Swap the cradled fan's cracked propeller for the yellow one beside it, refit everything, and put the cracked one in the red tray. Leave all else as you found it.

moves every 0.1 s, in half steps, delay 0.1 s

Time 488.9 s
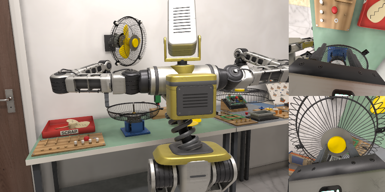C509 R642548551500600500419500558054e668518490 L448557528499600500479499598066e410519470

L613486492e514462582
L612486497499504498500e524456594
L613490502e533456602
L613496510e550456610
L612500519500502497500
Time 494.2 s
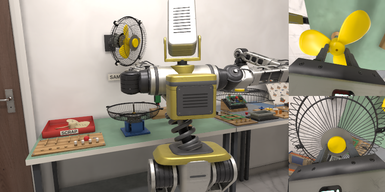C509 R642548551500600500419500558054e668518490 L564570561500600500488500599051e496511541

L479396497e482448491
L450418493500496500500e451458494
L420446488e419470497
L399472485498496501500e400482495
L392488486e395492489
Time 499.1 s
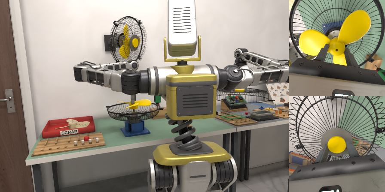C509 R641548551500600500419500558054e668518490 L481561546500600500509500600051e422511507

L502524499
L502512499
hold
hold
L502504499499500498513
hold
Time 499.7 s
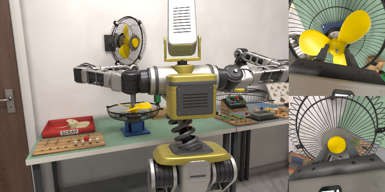C509 R641548551500600500419500558054e668518490 L481564546500600500509500600051e421512507

L500502500500500500500
hold
L500494500
L500480500
L493462495500500500491
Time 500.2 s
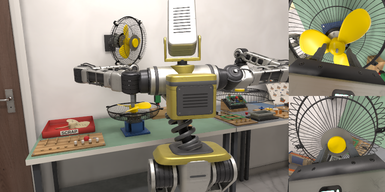C509 R642548551500600500419500558054e669518490 L481563546500600500509500600064e422512507

L481450490
L472456485500500500483
L469476482
L476492484
L488498492
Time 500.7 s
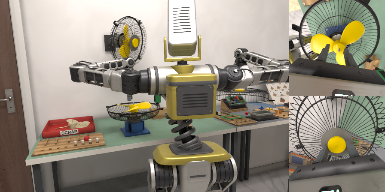C509 R642548551500600500419500558054e668518490 L476554543500600500509500600045e419510502

hold
hold
hold
B500500501
B500500503
B500500505
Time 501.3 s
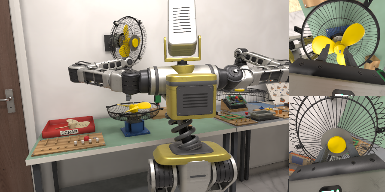C509 R641548552500600500419500558054e668518490 L475554542500600500509500600045e418510500

B500500506
B500500508
B500500510
B500500512
B500500513
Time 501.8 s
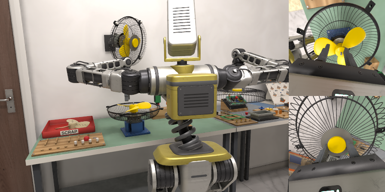C509 R639548555500600500417500556054e668518493 L472554540500600500506500600045e417510497

B500500514
B500500516
B500500517
B500500517
B500500517
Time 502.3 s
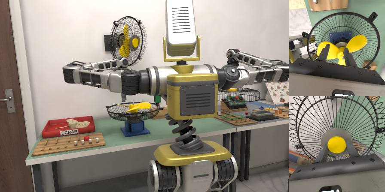C509 R632548561500600500414500550054e665518502 L467554536500600500499500600045e415510488

B500500518
B500500518
B500500517
B500500517
B500500516
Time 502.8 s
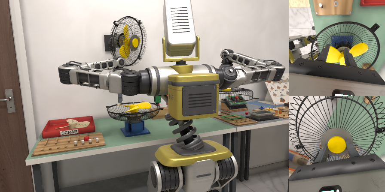C509 R626548566500600500411500545054e663518508 L463554531500600500493500600045e414510482

B500500515
B500500514
B500500514
B500500512
B500500510
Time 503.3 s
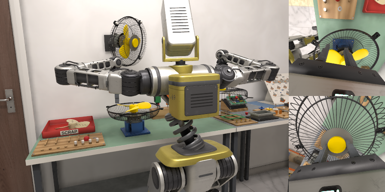C509 R620548570500600500408500540054e660518515 L459554527500600500488500599045e413510475

B500500508
B500500507
B500500505
hold
B500500503
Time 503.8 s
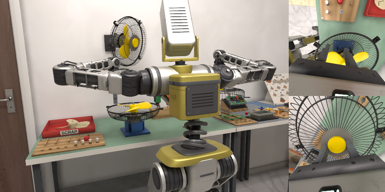C509 R618548572500600500407500538054e658518518 L458554525500600500485500599045e412510471

B500500512
B500500524
L497500500 B500500527
B500500518
L500500500
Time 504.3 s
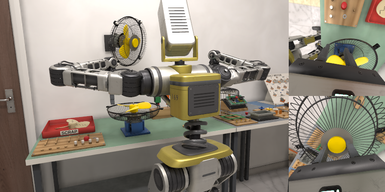C509 R610548577500600500405500532054e655518525 L453554519500600500479500598045e412510464

hold
hold
hold
L482500500500498500500
L460500502500494500500
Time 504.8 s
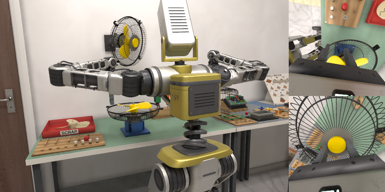C509 R610548577500600500405500532054e654518526 L453554519500600500479500598045e412511462

L430502504500490500500
L412508503500488500500
L409526503500488500500
L419548503501488502500
L446572501501490502500
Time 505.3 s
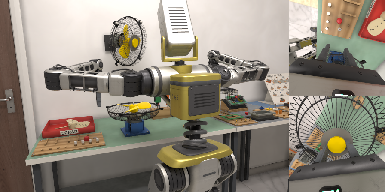C509 R610548577500600500405500532054e654518526 L433558520500600500470501595045e410514454

L472590497501492502500
L487598497
L493598498500496500500e501520494
L496596498500496500500e500516503
L497588497500496500500e500516503
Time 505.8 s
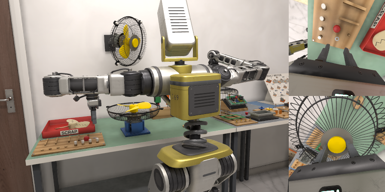C509 R610548577500600500405500532054e654518526 L427582520500600500464500593045e410520450

L499568498
L499544498
L500520500
hold
hold
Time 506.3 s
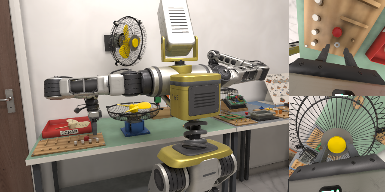C509 R610548577500600500405500532054e654518526 L427595519500600500463500593045e410524452

hold
L500500500
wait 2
L500516500500500500490
L500532500500500500487
L499538498
L498530501
L498516501
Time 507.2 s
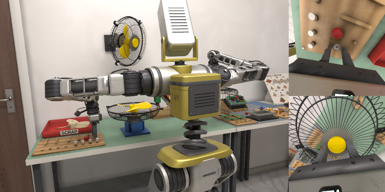C509 R610548577500600500405500532054e654518526 L427600519500600500463500593032e410525453

L500506500
L500506500500500500468
hold
hold
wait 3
L500486497
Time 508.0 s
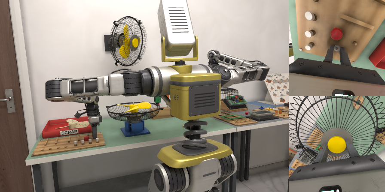C509 R610548577500600500405500532054e654518526 L426602520500600500463500593021e410526453

L500464497
L498436501
L501418502
L503406503
L504400502e502472496
